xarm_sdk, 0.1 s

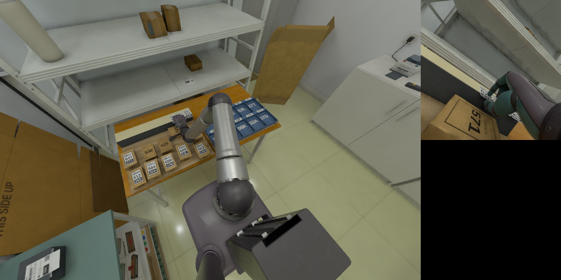R 729 16 845, 70 1 -71, 71 1 70, 3, tips 15 34 123, 16 60 124, 6 43 73, -10 40 65, -21 39 59. Base. Camera 6 120 1619, 49 -26 -83, -47 -88 0
arm.set_servo_cartesian([729.3, 15.8, 844.9, 135.3, 0.0, 90.4])
arm.set_gripper_position(25)
arm.move_thumb(15.5, 33.9, 123.3)
arm.move_index(16.1, 59.9, 124.2)
arm.move_middle(6.4, 43.4, 73.4)
arm.move_ring(-9.7, 40.2, 65.3)
arm.move_little(-21.0, 38.9, 59.1)
base.move(0.0, 0.0, 0.0)

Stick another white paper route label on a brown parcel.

arm.set_servo_cartesian([737.6, 15.9, 845.4, 135.3, 0.0, 90.4])
arm.set_gripper_position(72)
arm.move_thumb(15.6, 30.2, 124.2)
arm.move_index(15.2, 64.3, 125.0)
arm.move_middle(6.3, 43.4, 74.8)
arm.move_ring(-9.8, 40.2, 66.6)
arm.move_little(-21.3, 38.9, 60.1)
